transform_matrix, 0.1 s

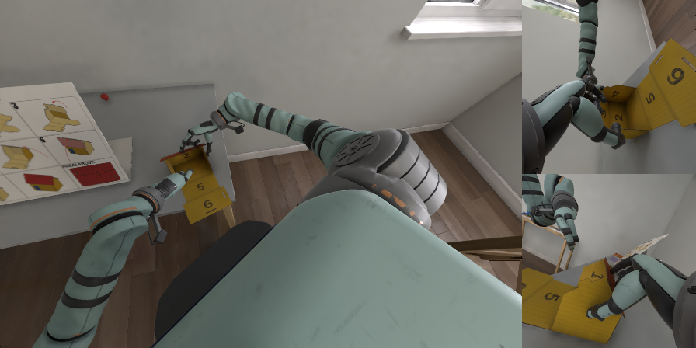R 467 -145 80, -22 61 -76, 42 77 49, 49, tips 13 -2 104, 13 82 104, 5 37 63. L 397 -48 99, 51 -16 -84, -7 97 -23, 27, tips 13 -12 91, 13 -67 91, 5 -37 61. Base. Camera 108 -48 583, 28 -37 -89, -68 -73 9
right matrix: -0.880 0.419 -0.222 0.467 0.213 0.767 0.606 -0.145 0.424 0.486 -0.764 0.080; gripper: 0.049; thumb: 0.013 -0.002 0.104; index: 0.013 0.082 0.104; middle: 0.005 0.037 0.063
left matrix: -0.856 -0.069 0.512 0.397 -0.176 0.971 -0.163 -0.048 -0.486 -0.230 -0.843 0.099; gripper: 0.027; thumb: 0.013 -0.012 0.091; index: 0.013 -0.067 0.091; middle: 0.005 -0.037 0.061
base: 0.000 0.000 0.000

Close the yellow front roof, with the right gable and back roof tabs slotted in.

right matrix: -0.880 0.418 -0.226 0.466 0.214 0.773 0.597 -0.146 0.424 0.477 -0.770 0.077; gripper: 0.034; thumb: 0.013 -0.001 0.104; index: 0.013 0.072 0.105
left matrix: -0.875 -0.181 0.450 0.363 -0.286 0.941 -0.179 -0.049 -0.391 -0.285 -0.875 0.089; gripper: 0.028; thumb: 0.012 -0.011 0.091; middle: 0.005 -0.036 0.062
